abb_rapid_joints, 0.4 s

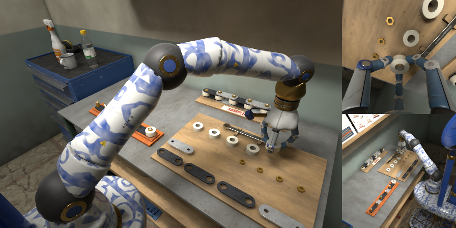R joints 13 47 -32 64 24 73 -43, 564 -292 82, 1 -1 -100, 100 0 1, 34, tips 0 -24 146, 22 12 146, -22 13 146. Torso joints 474. Base. Camera 29 -342 542, 61 54 -58, 63 -78 -7
MoveAbsJ [13.3,47.4,-32.0,64.4,23.8,73.4,-43.0], vmax, fine, tool0;
g_MoveTo 34.3;
Set_thumb [0.0,-24.2,146.3];
Set_index [21.8,12.4,146.2];
Set_middle [-22.4,13.5,146.5];
Set_torso [473.7];
Set_base [0.0,0.0,0.0];

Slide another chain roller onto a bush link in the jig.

MoveAbsJ [0.1,35.9,-35.8,81.2,21.2,69.3,-38.1], vmax, fine, tool0;
g_MoveTo 19.0;
Set_thumb [0.0,2.8,131.2];
Set_index [-12.2,-4.6,123.2];
Set_middle [11.6,-7.5,122.5];
Set_base [0.0,0.1,0.0];
